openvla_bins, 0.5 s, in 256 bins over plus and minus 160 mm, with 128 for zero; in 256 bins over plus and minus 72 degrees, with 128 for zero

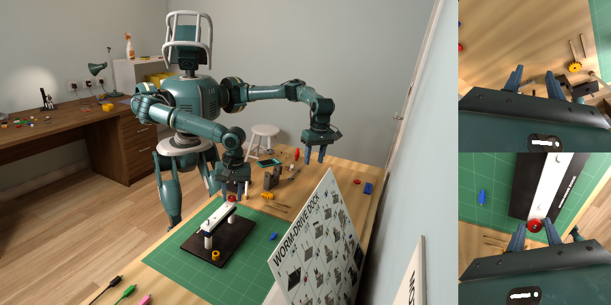R 9 147 920, -2 91 42, -100 -1 -3, 38. L 322 30 1057, -2 90 43, -97 8 -23, 46. Base. Camera 637, 3 -91 -42

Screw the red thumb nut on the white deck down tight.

128 128 128 128 130 129 48 128 128 128 128 128 128 106 128 128 128
